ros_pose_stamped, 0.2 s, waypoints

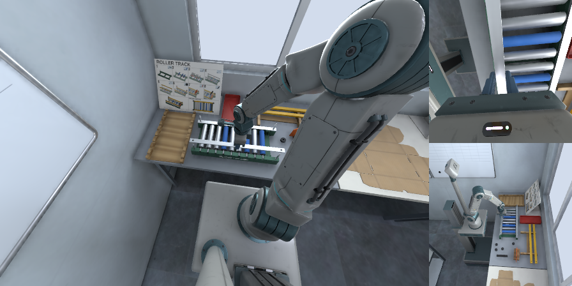R 365 99 130, 0 -1 -100, 100 0 0, 21. Base. Camera -9 160 732, 52 7 -85, 14 -99 0
pose: {position: {x: 0.3651, y: 0.0990, z: 0.1304}, orientation: {x: 0.706, y: 0.708, z: -0.002, w: 0.002}}
gripper: {position: 0.0213}
base: {forward: 0.0000, left: 0.0000, turn_left: 0.000}

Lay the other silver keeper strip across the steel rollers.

pose: {position: {x: 0.3612, y: 0.0985, z: 0.1293}, orientation: {x: 0.706, y: 0.708, z: -0.002, w: 0.002}}
gripper: {position: 0.0003}
